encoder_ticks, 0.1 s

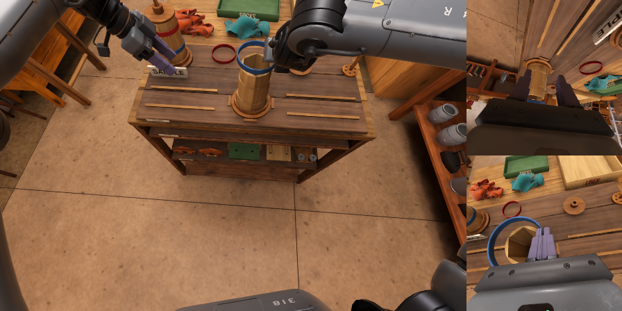R joints 120 31 -114 101 -69 -24 -11, 650 -196 1082, 73 -15 -67, -21 -98 0, 3. L joints 111 13 -119 44 -64 58 44, 674 113 1070, 0 -53 -85, 100 0 0, 50. Torso joints 347. Base. Camera 215 -8 1454, 36 -5 -93, -14 -99 0
3417,2404,756,3199,1260,1780,1924,3,3310,2201,692,2544,1324,2708,2546,50,347,0,0,2048

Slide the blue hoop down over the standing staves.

3405,2371,767,3173,1274,1785,1905,0,3310,2202,694,2545,1324,2707,2546,50,347,0,0,2024
